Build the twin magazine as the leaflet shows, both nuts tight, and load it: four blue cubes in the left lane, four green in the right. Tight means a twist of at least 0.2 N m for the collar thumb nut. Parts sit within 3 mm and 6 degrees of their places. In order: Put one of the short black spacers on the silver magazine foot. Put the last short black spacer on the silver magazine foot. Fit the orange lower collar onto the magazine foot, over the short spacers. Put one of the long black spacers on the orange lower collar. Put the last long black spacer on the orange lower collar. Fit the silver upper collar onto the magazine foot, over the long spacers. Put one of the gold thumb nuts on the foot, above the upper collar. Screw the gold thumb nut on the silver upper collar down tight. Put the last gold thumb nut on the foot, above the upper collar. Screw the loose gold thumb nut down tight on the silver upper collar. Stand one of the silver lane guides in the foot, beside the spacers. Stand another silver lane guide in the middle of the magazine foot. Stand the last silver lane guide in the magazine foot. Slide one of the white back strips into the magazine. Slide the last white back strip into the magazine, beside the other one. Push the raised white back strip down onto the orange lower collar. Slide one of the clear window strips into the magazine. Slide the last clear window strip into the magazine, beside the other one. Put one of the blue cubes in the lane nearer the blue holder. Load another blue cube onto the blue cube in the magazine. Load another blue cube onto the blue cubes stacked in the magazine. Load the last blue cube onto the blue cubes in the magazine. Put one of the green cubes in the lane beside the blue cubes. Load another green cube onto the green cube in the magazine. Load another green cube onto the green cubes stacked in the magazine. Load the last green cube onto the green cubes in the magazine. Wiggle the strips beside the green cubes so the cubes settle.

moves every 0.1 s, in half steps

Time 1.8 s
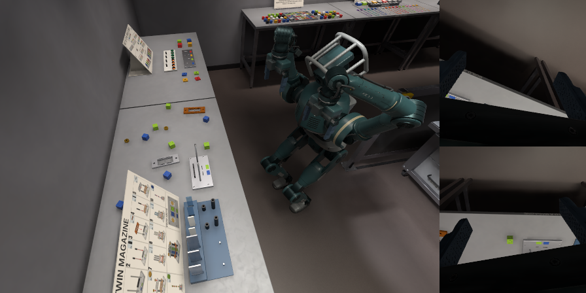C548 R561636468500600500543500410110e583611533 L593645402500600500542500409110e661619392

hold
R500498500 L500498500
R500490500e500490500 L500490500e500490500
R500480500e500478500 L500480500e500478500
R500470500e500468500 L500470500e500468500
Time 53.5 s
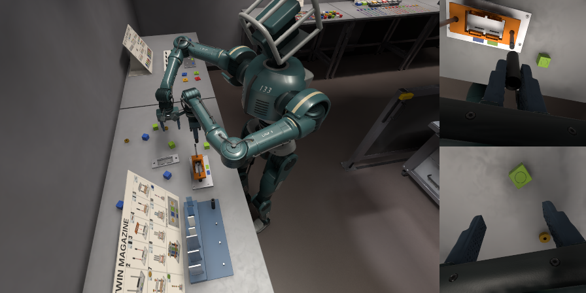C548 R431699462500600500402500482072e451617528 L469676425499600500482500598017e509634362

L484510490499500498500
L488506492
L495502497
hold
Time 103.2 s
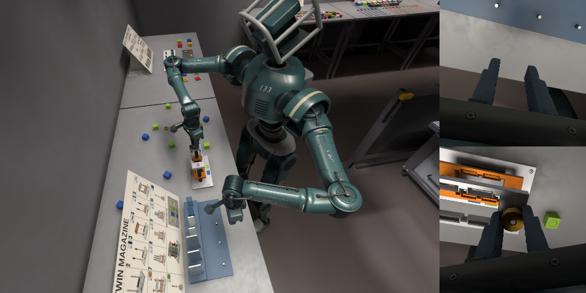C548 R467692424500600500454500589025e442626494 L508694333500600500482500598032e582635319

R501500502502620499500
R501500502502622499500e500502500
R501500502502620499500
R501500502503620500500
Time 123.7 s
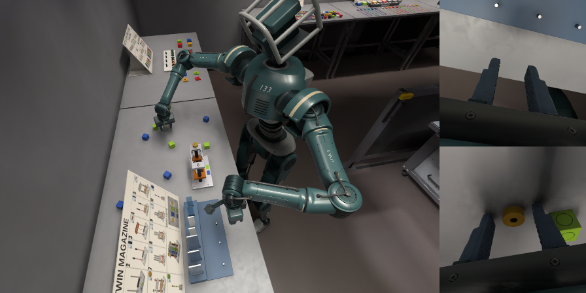C548 R413726493486594532408500461048e452635530 L508694333500600500482500598032e582635319

hold
hold
hold
hold
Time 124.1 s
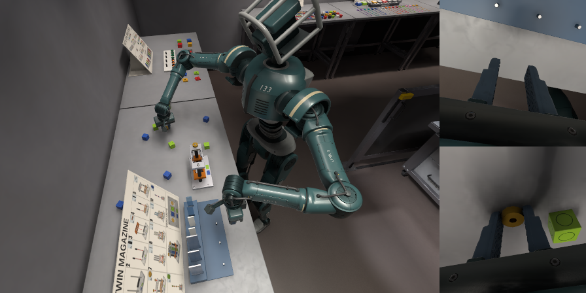C548 R413726493486594532408500461027e452635530 L508694333500600500482500598032e582635319

hold
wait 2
R497478497
R497458487500494500500
R490450454500478500500e489480483
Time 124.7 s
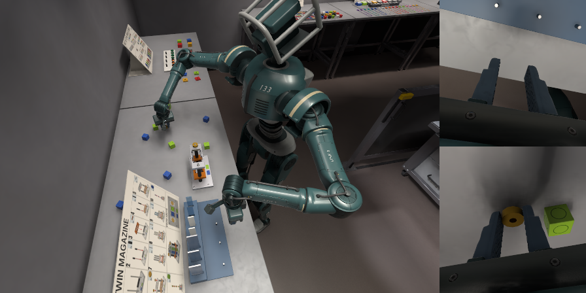C548 R412722492486594531409500459026e452633531 L508694333500600500482500598032e582635319

R482452419500464500500e478480461
R478458391500452500500
R477466381500446500500
R481468376500444500500
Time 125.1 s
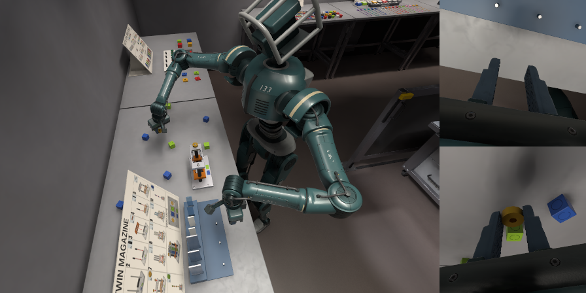C548 R408713471476594525427500431026e447630520 L508694333500600500482500598032e582635319

R487468374500440500500
R497466373498436501500
R508464377498436501500
R523462377499432498500
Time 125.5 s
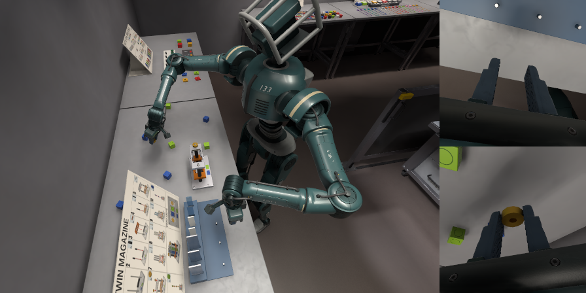C548 R407706444467594512466500406026e443629505 L508694333500600500482500598032e582635319

R537462381499430498500
R552462390500430500500e496476451
R567462396500428500500
R579462404500430500500
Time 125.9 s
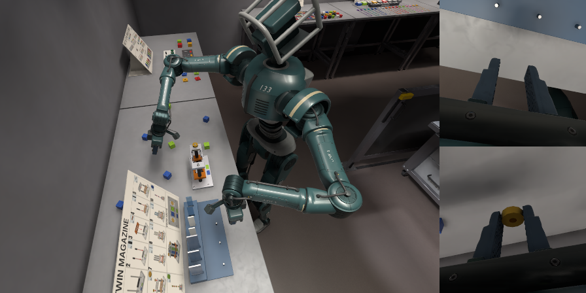C548 R417697420467594494519500402026e442624494 L508694333500600500482500598032e582635319

R591462415499432498500
R599464426499432498500
R606466436499436498500
R612468447500440500500
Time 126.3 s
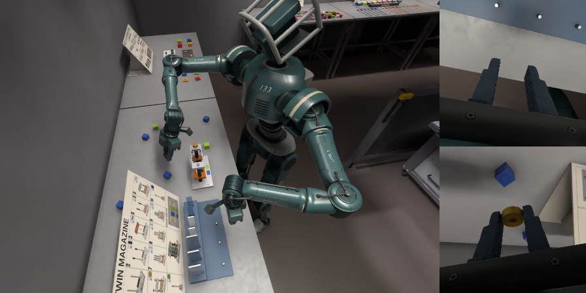C548 R438690403474594478564500423026e443621487 L508694333500600500482500598032e582635319

R617470453500442500500
R616472459500446500500
R610476464499450498500
R585490474499460498500
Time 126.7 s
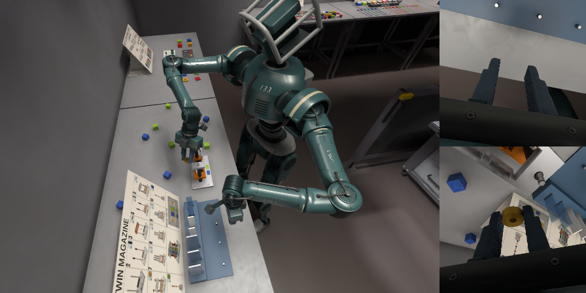C548 R463684394485594470589500455026e444618478 L508694333500600500482500598032e582635319

R556502483499474498500
R526506491500488500500
hold
hold
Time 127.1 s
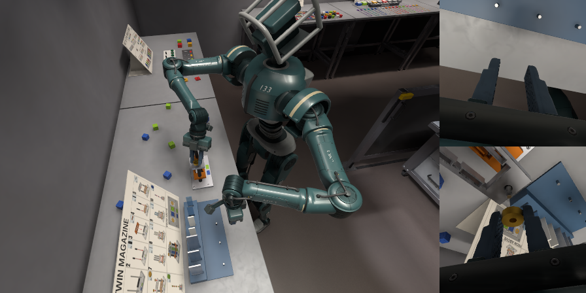C548 R470684391489594468594500467026e445619475 L508694333500600500482500598032e582635319

hold
R500500500
R501502502
R505508512502500499500
R508512519
R506508516
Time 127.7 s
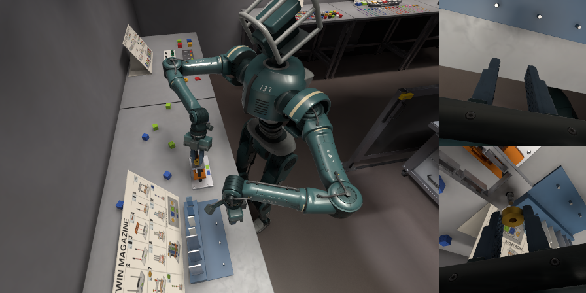C548 R471686393489594468594500466026e445619476 L508694333500600500482500598032e582635319

hold
hold
hold
R502504499
R502508499501502502500
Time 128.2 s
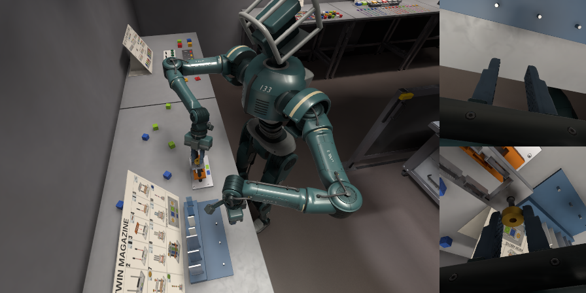C548 R472686394489594468594500466026e444620476 L508694333500600500482500598032e582635319

R500510500
R500510500
R500512500e500498497
R500516500
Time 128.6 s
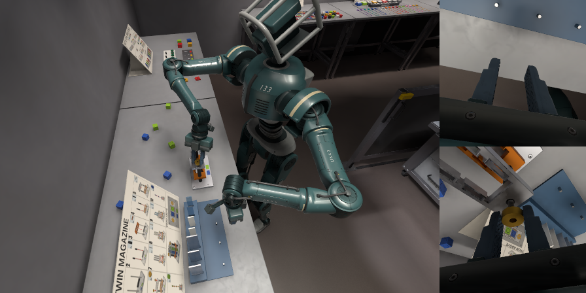C548 R472687394488594469594501465026e445620475 L508694333500600500482500598032e582635319

R500500500e498504504
hold
hold
hold
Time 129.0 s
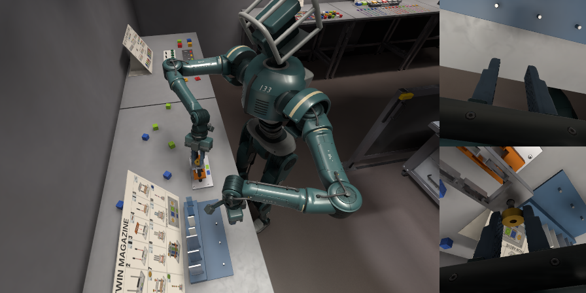C548 R472687394488594469594500465026e445620476 L508694333500600500482500598032e582635319

hold
hold
R500494500
R501490502
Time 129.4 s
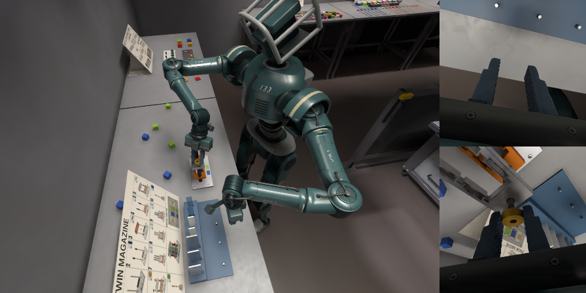C548 R472687394488594469594501465026e445620476 L508694333500600500482500598032e582635319

R500486500
R499488498
R494494487
R492498478
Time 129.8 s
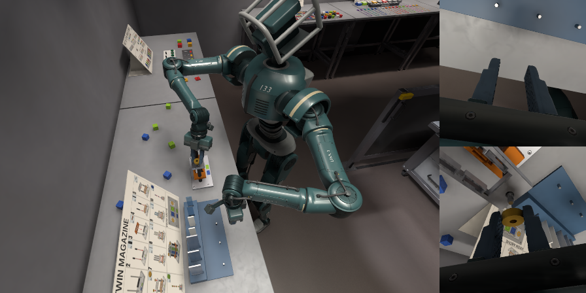C548 R471685392488594469594501465026e445619475 L508694333500600500482500598032e582635319

R495500481
hold
hold
hold
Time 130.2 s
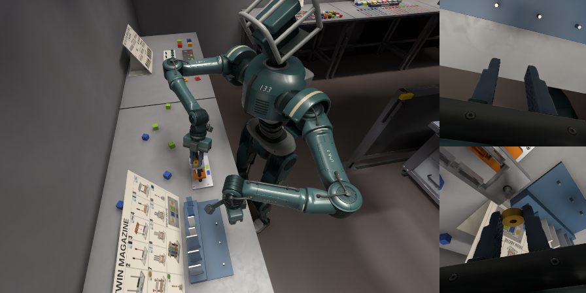C548 R471685391488594469594501465026e445619473 L508694333500600500482500598032e582635319

R502502509
R504502517498500501500
R505506519
R506508516
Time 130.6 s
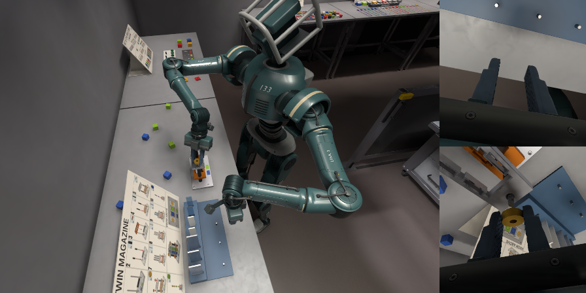C548 R472686394488594468594501465026e445619476 L508694333500600500482500598032e582635319

R503506510
hold
hold
hold
R500502500499500498500
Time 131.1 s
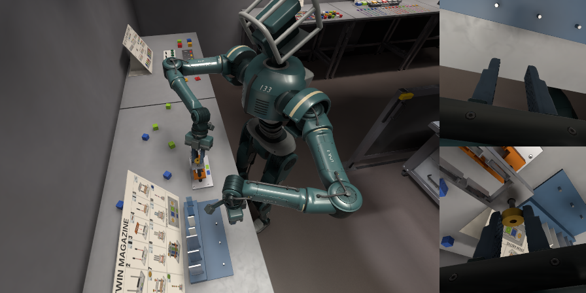C548 R472686395488594468594501465026e444620477 L508694333500600500482500598032e582635319

R500506497
R500510497
R500512500
R500510500
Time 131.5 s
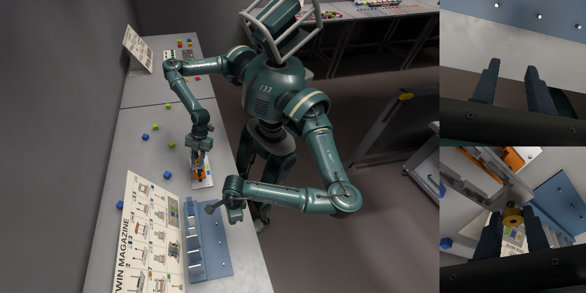C548 R472688394488594468594500466026e444621477 L508694333500600500482500598032e582635319

R501510502
R501510502
R501512502
R501508502502500499500
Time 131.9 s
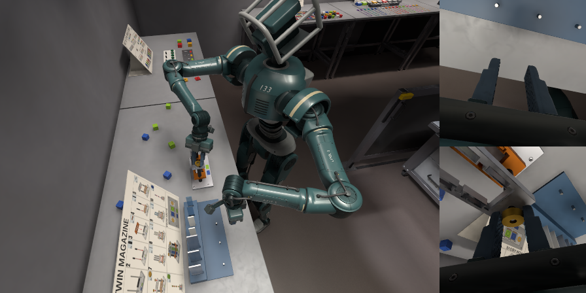C548 R472690394488594468594500465026e444622476 L508694333500600500482500598032e582635319

R500500500500500500500
hold
hold
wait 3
R500500500502500499510
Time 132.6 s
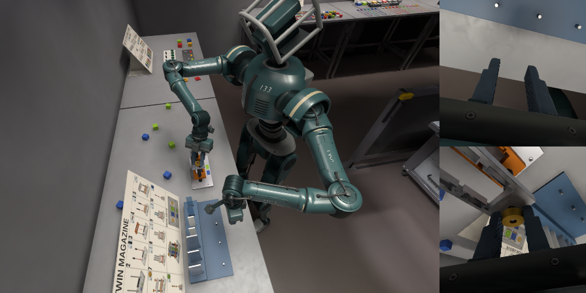C548 R472690394488594468594500465026e444622476 L508694333500600500482500598032e582635319

hold
hold
hold
hold
R500500500506500498500
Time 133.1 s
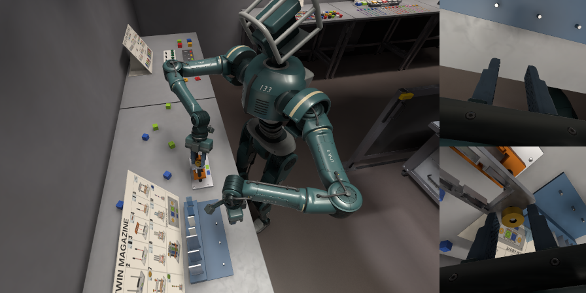C548 R472690394489594468594500465036e444622476 L508694333500600500482500598032e582635319

R500502500513500494500
R498504501526500491500
R498506501541500487500
R500502500540500485500
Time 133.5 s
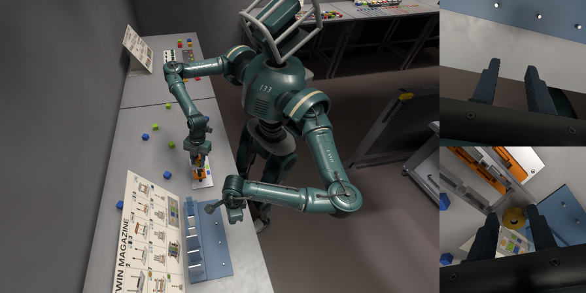C548 R472691395495599487594500465036e446621469 L508694333500600500482500598032e582635319

R500500500530500489500
R501500502518500493500
hold
hold
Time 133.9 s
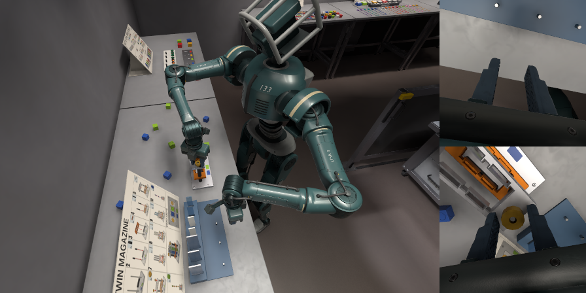C548 R472691395501600502594499465036e449622463 L508694333500600500482500598032e582635319

R498502501500504500480
R498502501501526502500
R500500500501554502500
R497500500501582502500
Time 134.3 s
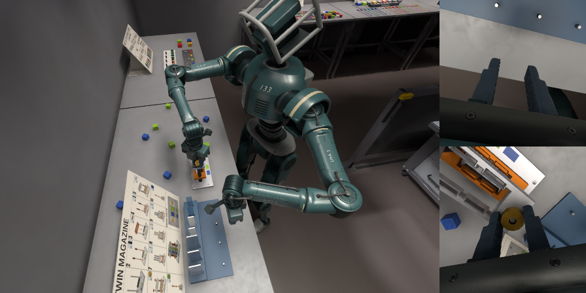C548 R472691395501600502585500448027e449622463 L508694333500600500482500598032e582635319

R497500500501602502500
R497500500501610502500
R497500500503610503500
R497500500503612503500e502488499
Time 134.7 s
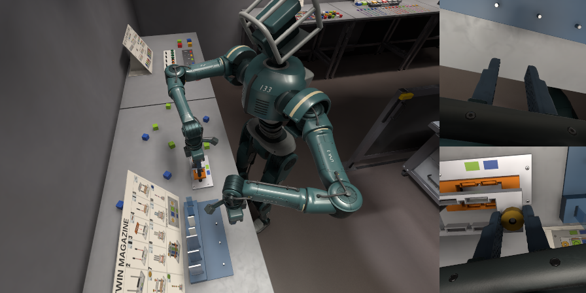C548 R472691395502600502523501403026e449622463 L508694333500600500482500598032e582635319

R497500500503612503500
R499500498503612503500
R499500498503610503500
R499500498503610503500
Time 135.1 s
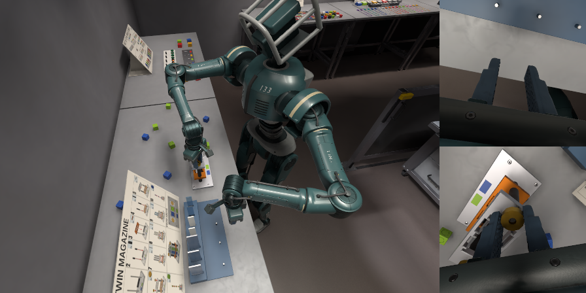C548 R472691395501600502444502417026e449620463 L508694333500600500482500598032e582636319

R499500498503612503500
R499500498501612502500
R497500497501612502500e502486499
R497500497501610502500
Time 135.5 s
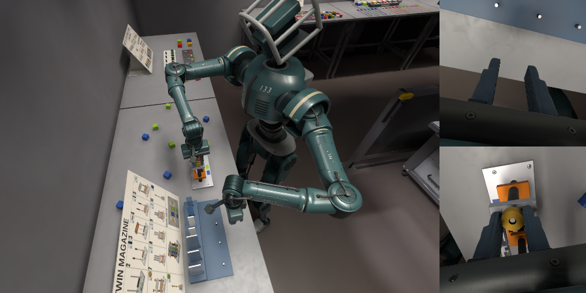C548 R472691395502600502401502486026e449618463 L508694333500600500482500598032e582635319

R497500497503612503500
R496500498503612503500
R496500498501610504500
R496500498501612504500
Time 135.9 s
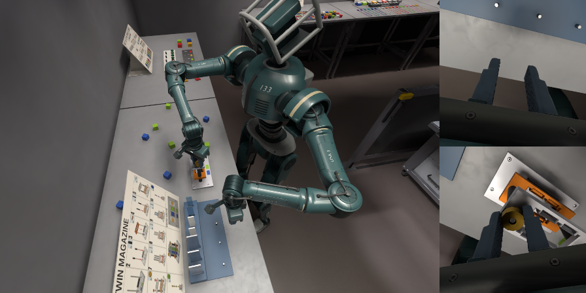C548 R472691395502600502423500563026e450617462 L508694333500600500482500598032e582635319

R496500498501612504500
R496500498501612504500
R496500498503612503500e503486497
R497500500501612502500
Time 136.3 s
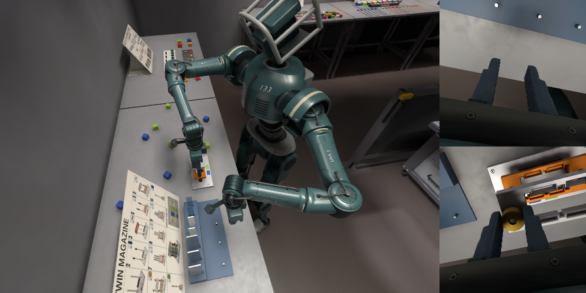C548 R472692395502600502495498600026e450615462 L508694333500600500482500598032e582635319

R497500500503612503500
R497500500503612503500
R497500500503604503500
R497500500501564502500
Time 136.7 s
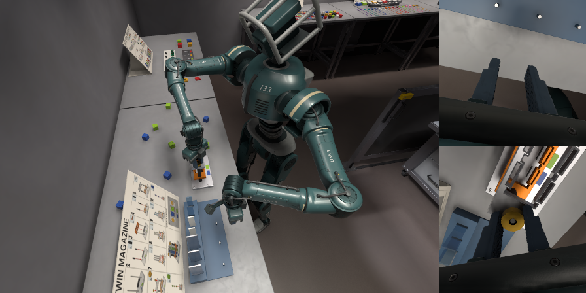C548 R472692395501600502569498572026e450613461 L508694333500600500482500598032e582635319

R497500500501524502500
R497500500500504500500
hold
R497500500500494500510
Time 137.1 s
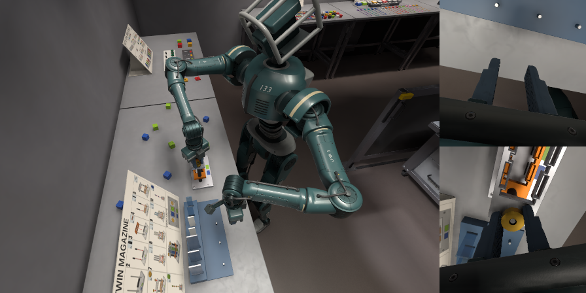C548 R472692395501600502576498565026e450613461 L508694333500600500482500598032e582635319

R497500500500472500508
R499500498499444498500
R502500499499412498500
R500500500499390498500e500502500
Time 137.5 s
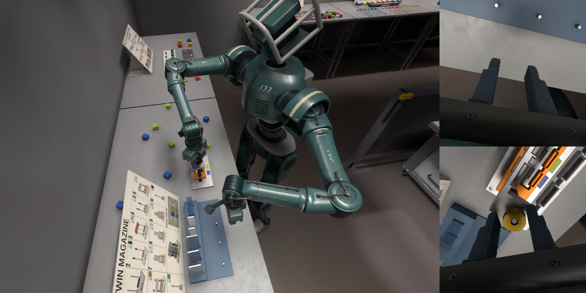C548 R472691395501600502545498589034e450614462 L508694333500600500482500598032e582635319

R500500500499382498500
R500500500499382498500
R500500500499380498500
R500500500499380498500
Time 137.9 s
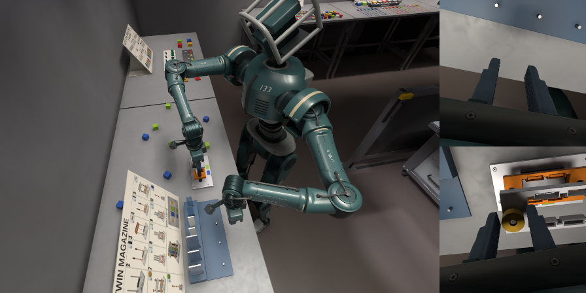C548 R472691395501600502460499592034e450616462 L508694333500600500482500598032e582635319

R500500500499380498500
R500500500497378497500
R500500500497378497500
R500500500499380498500
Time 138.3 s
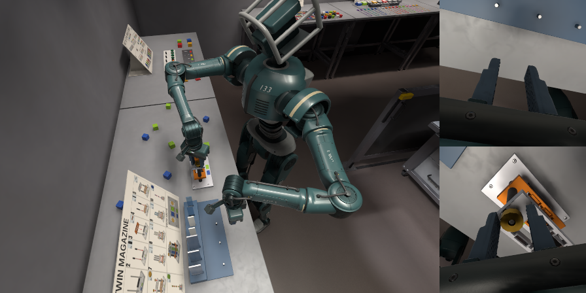C548 R472691395501600502403501526034e449618462 L508694333500600500482500598032e582635319

R500500500499382498500
R500500500499380498500
R500500500497378497500e500498500
R500500500497380497500
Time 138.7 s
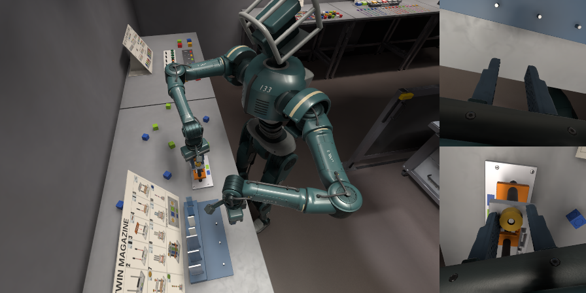C548 R472691395501600502419502441034e449619463 L508694333500600500482500598032e582635319

R500500500499380498500
R501500502499380498500
R500500500499380498500
R500500500499380498500
